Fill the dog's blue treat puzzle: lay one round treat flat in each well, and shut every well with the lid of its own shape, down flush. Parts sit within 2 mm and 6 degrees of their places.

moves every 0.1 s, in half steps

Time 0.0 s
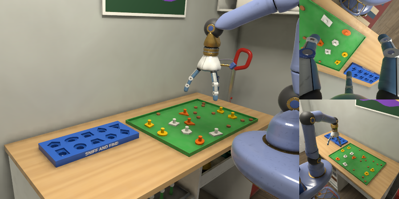C519 R562576506500600499428500430142t500418647i571541647m429541647e626485467

R500502500
R504504504t500506500i495497500m505497500
R513510512t500512500i490494500m510494500
R525516526t500511500i490494500m510494500
R536524538503500500500t500509499i491495499m509495499
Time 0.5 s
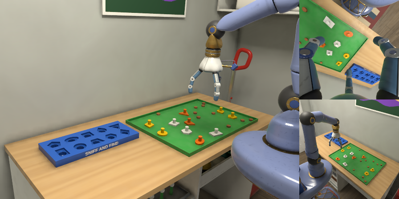C519 R565578510500600499428499430124t500430647i560535647m440535647e626485467

R549530550t500506500i491495500m509495500
R559536560t500505500i490495500m510495500
R568540571t500506500i490494500m510494500
R572544575501502499500t500507500i490494500m510494500
R575546578t500508500i490494500m510494500
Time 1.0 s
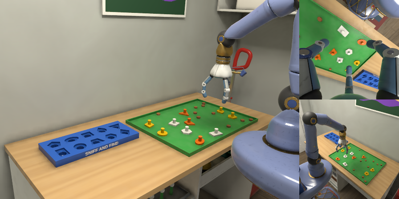C519 R582588527500600500428500431095t500440647i546527647m454527647e625485471

R576546576t500508500i490494500m510494500
R576546576t500508500i490494500m510494500
R575546578501500499500t500508500i490494500m510494500
R575546578t500508500i489494500m511494500
R575546578501502499500t500511500i490494500m510494500
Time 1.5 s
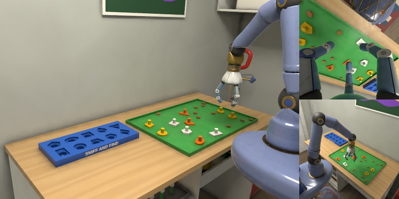C519 R602599547499600499428499431063t500453647i531518647m469518647e619488484

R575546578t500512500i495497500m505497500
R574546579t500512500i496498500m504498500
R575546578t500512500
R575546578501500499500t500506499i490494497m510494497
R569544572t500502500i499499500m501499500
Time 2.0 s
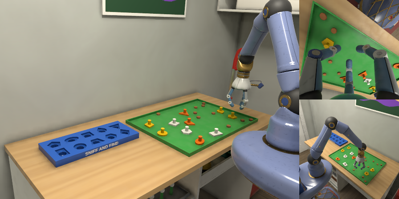C519 R622611568500600499427499431039t500469646i522513646m478513646e617496505

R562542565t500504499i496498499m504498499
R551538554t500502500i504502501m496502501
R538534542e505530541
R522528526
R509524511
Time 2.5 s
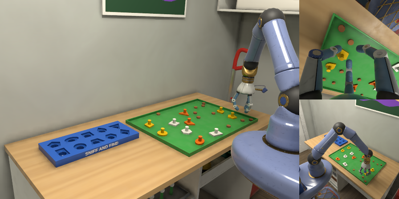C519 R632619578500600499427499431041t500471646i525514646m475514646e620505518

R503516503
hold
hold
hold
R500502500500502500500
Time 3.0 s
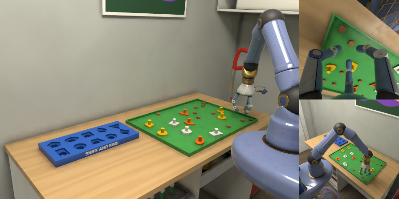C519 R632621579500600500427500432042t500471646i525514646m475514646e620506519

R500506497
R501514493
R503524491
R504534490
R503540491
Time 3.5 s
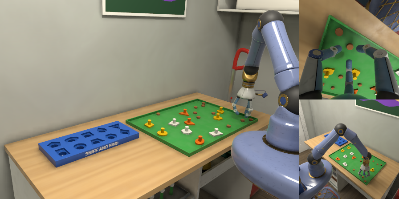C519 R633626577500600500427500432042t500471646i525514646m475514646e620507521

R501538496
R500532500
R500524500
R500514500
hold
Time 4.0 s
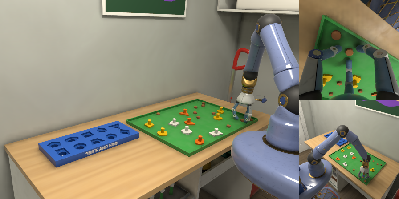C519 R633632577500600500427500432042t500471646i525514646m475514646e620510524

hold
hold
hold
R499504499
hold
R500504500
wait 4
R500504500501498501500
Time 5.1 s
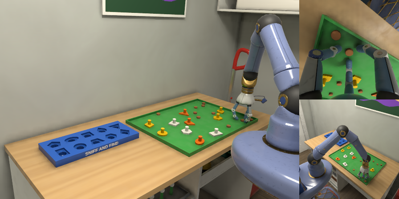C519 R633633577500600500427500432042t500471646i525514646m475514646e620510524

hold
R501504499500498500500
R501506499
hold
R500502500
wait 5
R501504501
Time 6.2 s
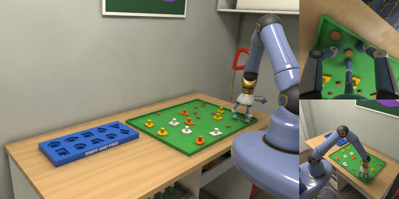C519 R633633576500600500428500431042t500471646i525514646m475514646e621510524

R501504501500502500500
hold
R500504500
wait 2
Rt500505500i495498500m504497500
Rt500510500i491495500m509494500
Rt500511500i490494500m510494500
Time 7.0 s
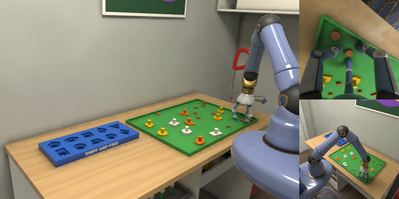C519 R633633576500600500427500432036t500476646i523513647m478513647e621510525

hold
Rt500503499i493496498m505498498
Rt500504498i491495496m506497497
Ri493496497
hold
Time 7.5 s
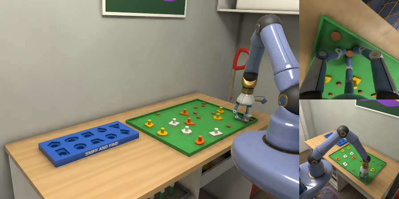C519 R633633577500600500427500432018t500483645i516509646m486508645e621511525

hold
R500494500
R500484500
R500472500
R500462500
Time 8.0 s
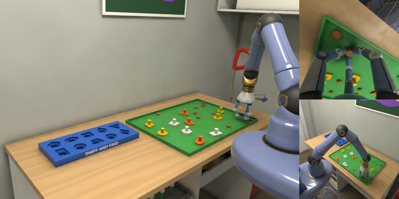C519 R633631577500600500427500432018t500483645i516509646m486508645e621509523

R500460500499500499500
R499462501
R499474501
R500484500
R501494499
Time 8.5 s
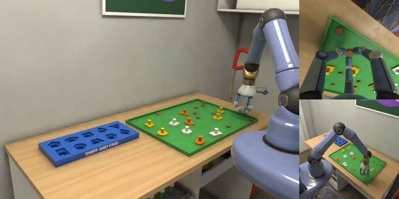C519 R633621577500600500427500432018t500483645i516509646m486508645e621505518

R500498500
hold
R500502500
hold
B501505500
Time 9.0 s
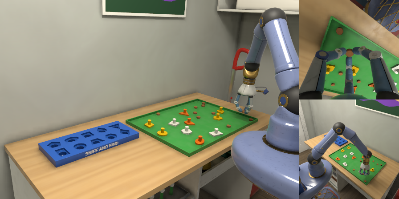C519 R633620577500600500427500432018t500483645i516509646m486508645e621504518

B502513500
B503522499
B503530499
B505539499
B506546499
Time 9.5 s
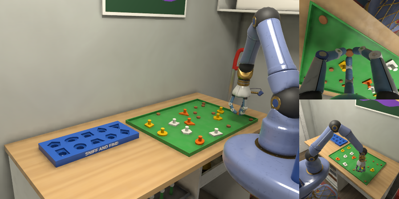C519 R621620567500600500427500432018t500483645i516509646m486508645e610504510

B507552498
B507556498
B507560498
B508563498
B508564498
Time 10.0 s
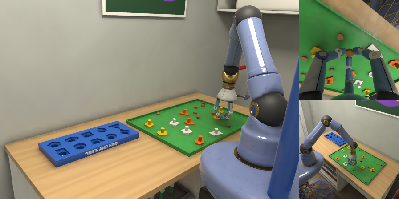C519 R596620549500600500426500432018t500483645i516509646m486508645e586504492

B508563499
B508562499
B508558498
B507551498
B505546499
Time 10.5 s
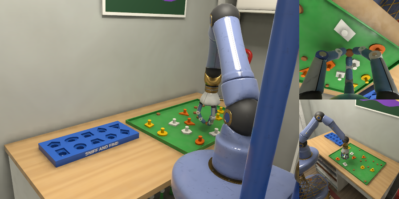C519 R572620531500600500426500433018t500483645i516509646m486508645e561504474

B504539499
B504531499
B503522499
B502513500
hold
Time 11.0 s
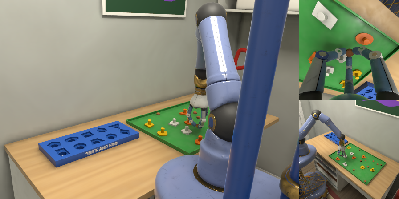C519 R560620523501600500426501433018t500483645i516509646m486508645e549504465

hold
hold
hold
hold
hold
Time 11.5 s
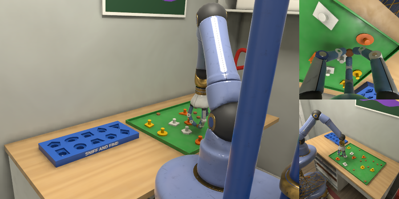C519 R562620523500600500426500433018t500483645i516509646m486508645e549505465

hold
hold
R491502497
R477502495501502501500
R459502491
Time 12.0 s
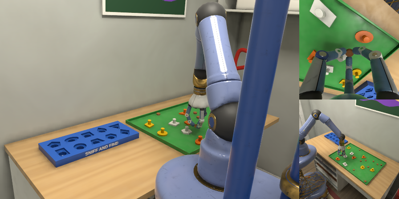C519 R558621523500600500425500434018t500483645i516509646m486508645e548504465

R443502487500502500500
R425502483500504500500
R411502480499506501500
R401502479499506501500
R396502478500506500500
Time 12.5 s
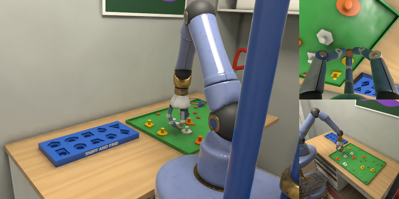C519 R538621518500600500423500436018t500483645i516509646m486508645e539503460

R395500477501506501500
R395500477500506503500
R395502477499506501500e446506478
R392502477499506501500e443510478
R392502477
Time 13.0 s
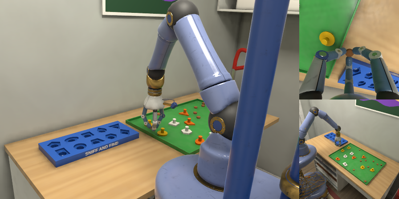C519 R509620512500600500419500441018t500483645i516509646m486508645e525504455

R395502477501504501500
R395502477501506501500
R393502475500506503500
R395502477499506501500i497497499
R395502477500506500500
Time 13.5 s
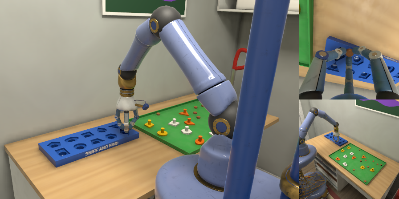C519 R481620506500600499417500445018t500483645i516509646m486508645e513509451

R394502478501506501500
R394502478500506503500
R395502477500506503500e446540481
R395502477501506501500
R393500475501506501500
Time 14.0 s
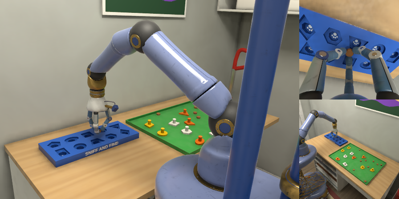C519 R452620500501600500413500450018t500483645i516509646m486508645e498519447

R398502476500504503500
R405504478500504503500
R418506482500504503500
R436510486500504503500
R453512488
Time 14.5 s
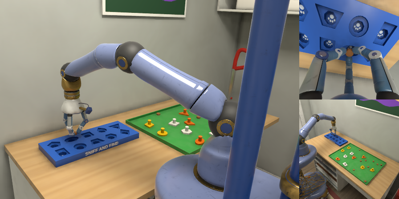C519 R426622494501600499411500454018t500483645i516509646m486508645e488535446

R474516495i495498498
R492516500
R501510501
R503504500501502501500
hold
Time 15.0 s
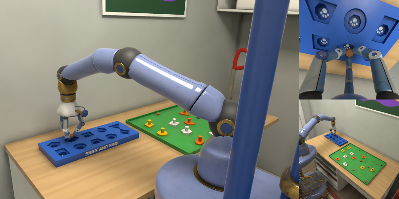C519 R424624494500600500411500454018t500483645i516509646m486508645e486539447

hold
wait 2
R506500500
hold
R506498500
hold
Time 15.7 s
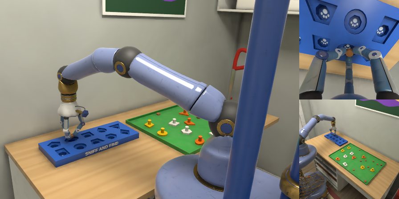C519 R424624494500600500411500454018t500483645i516509646m486508645e487539446

hold
hold
R503508506
R503514511499500499500
R502516510
R501514504
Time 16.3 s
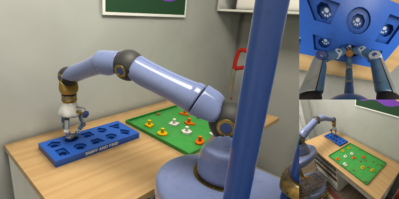C519 R424626496501600499411500454018t500483645i516509646m486508645e486542448

R503508500
R504506499
hold
hold
hold
Rt500501500i498498499m502499500
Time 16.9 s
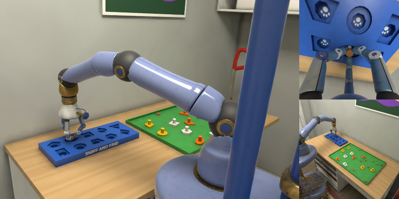C519 R424627496500600500411500454018t500483645i516509646m486508645e486542448

Rt500501500i499500500m501500500
Rt500499500i501501500m499500500
Rt500498500i502501500m498501500
Rt500497500i502501500
Ri502501500m498502500
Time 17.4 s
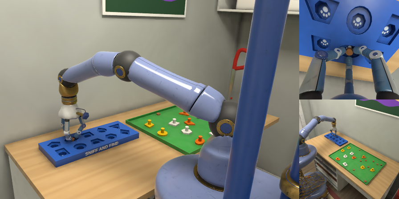C519 R424627496500600500411500454022t500481646i518510647m484509646e486542448

Rt500497500i502501500m497502500
hold
Rt500498501i501501500m497502501
hold
hold
R503488500501500501500t500496500i503502500m497502500
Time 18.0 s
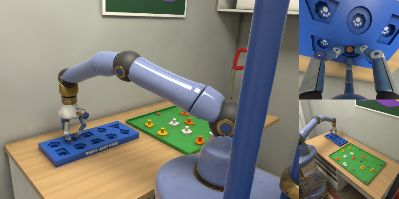C519 R424627496500600500411500454029t500478647i520511647m481511647e486542448

R507476501
R526470508
R551474516
R577480524
R594488529
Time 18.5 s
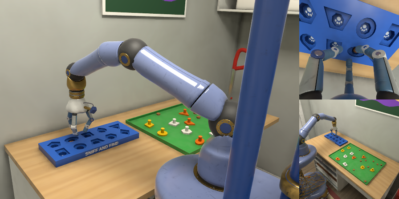C519 R434621499499600500411500454036t500474647i522513647m478513646e491531448

R604494533e538446504
R610498536
R612500536
R614500537
R612500536
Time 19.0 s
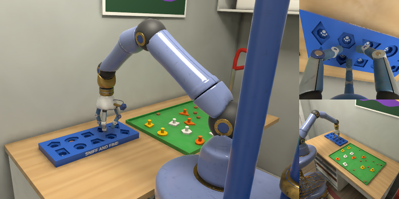C519 R462621508499600500411499454036t500474647i522513647m478513646e504517451

R612500536
R611500538
R611500538e539482518
R612502536
R612502536
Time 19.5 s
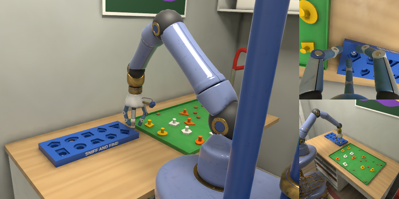C519 R488621517499600500411499454036t500474647i522513647m478513646e516511457

R615502536
R612500536
R612500536
R612502536
R611502535e539504523
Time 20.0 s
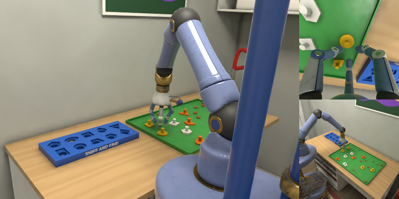C519 R518621526499600500411499455036t500474647i522513647m478513646e530509464

R611502535
R612502536
R614502537
R612502536
R612502536500500497500
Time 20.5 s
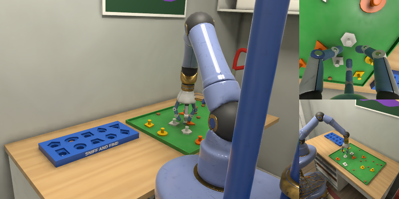C519 R550621537499600500411499454036t500474647i522513647m478513646e543512472

R612502536
R611504535
R612502536e549528527
R612502536e550534529
R612504536e554538527
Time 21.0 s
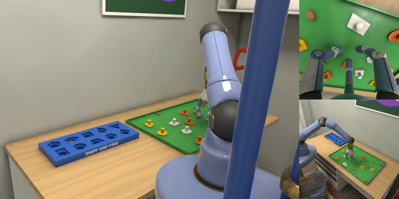C519 R576621546500600500411500454036t500474647i522513647m478513646e557520480

R612504536e558542526
R602504532e557542522
R588506529e550544517
R570510523e540538513
R554514516e531532511
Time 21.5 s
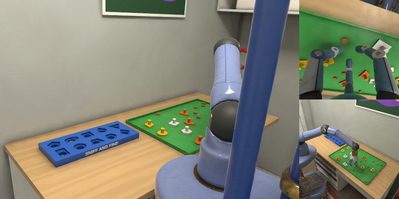C519 R604621555500600500411500454036t500474647i522513647m478513646e572533486

R533516509e516520507
R513518504
R504512501
hold
hold
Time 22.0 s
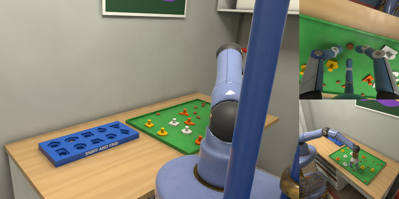C519 R608624556500600500411500454036t500474647i522513647m478513646e574537487

hold
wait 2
R501504501
R501504501499500501500
hold
hold
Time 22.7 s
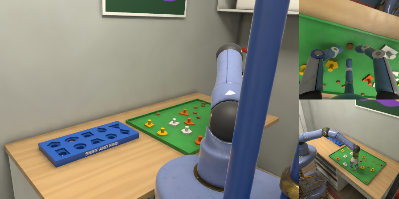C519 R608624556500600500411500454036t500474647i522513647m478513646e575537487

R503514497
R503524494
R503532494
R503536497
R503532500
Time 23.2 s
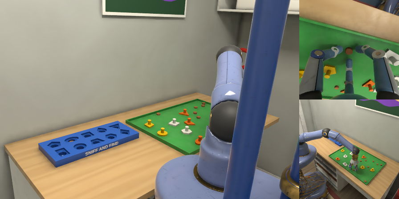C519 R608631555500600500411500454036t500474647i522513647m478513646e575539488

R501524501
R501514501
R501510501
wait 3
R503506500m499500501
Ri500499500
hold
hold
Rt500506500i496497500m504497500
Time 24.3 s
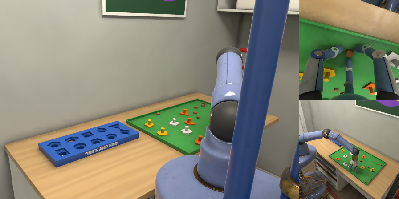C519 R608633555500600500411500454036t500474647i523513646m478513646e575540488

Rt500511500i491494500m509494500
Rt500503499i496498499m504498499
Rt500504498i494497497m508495497
Rt500504498i494497497m509494496
Ri495497499m508495498
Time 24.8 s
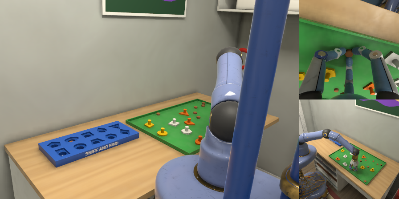C519 R608633555500600500411500454019t500483645i515508645m485509645e575540488

hold
Rm504498499
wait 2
R500492500
R499478499
R490462496
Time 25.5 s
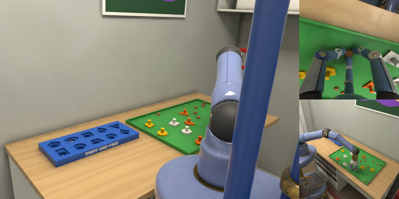C519 R608631555500600500411500454018t500483646i515508646m485509646e575539488

R476452491
R449456481
R425468472
R406482465
R397492462e430444472
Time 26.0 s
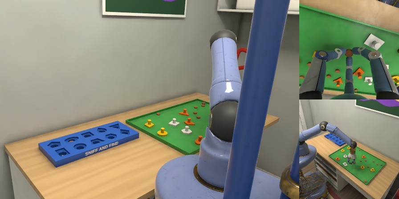C519 R592621549500600501411500454018t500483646i515508646m485509646e565524482

R395498462
R395502462
R395502460
R396502461i496498498
R396502461
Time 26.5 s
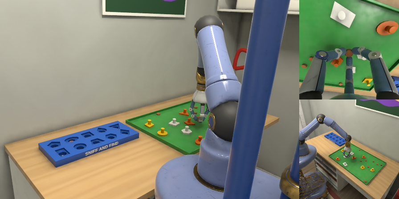C519 R563621539500600500411500454018t500483646i515508646m485509646e549513474

R396502461
R396500461
R396500461e444482466
R395502462e444486466
R393502461e447490466
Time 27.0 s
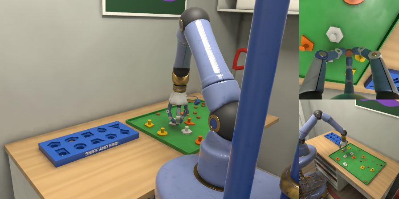C519 R535621528500600500411500454018t500483646i515508646m485509646e535508465

R395502460
R396500461501500501500
R396502461
R396502461
R395502462
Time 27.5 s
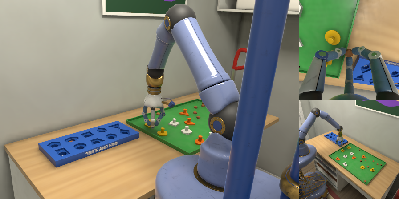C519 R506621518500600501411501455018t500483646i515508645m485509646e523507457

R396502461
R396502461
R395502460e447516471
R395502460
R395500460
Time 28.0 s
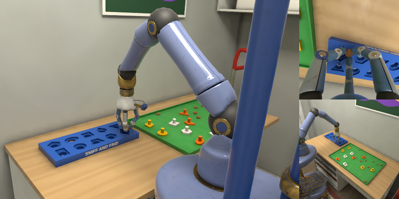C519 R481621508501600500411501454018t500483646i515508645m485509646e510511450

R396502461
R396502461
R396502461
R396500461
R396502461
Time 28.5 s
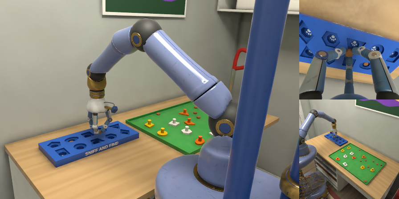C519 R449620497501600500411501454018t500483646i515508645m485509646e498519445

R396502461e451552478
R396502461
R397502459
R406506465
R419510469
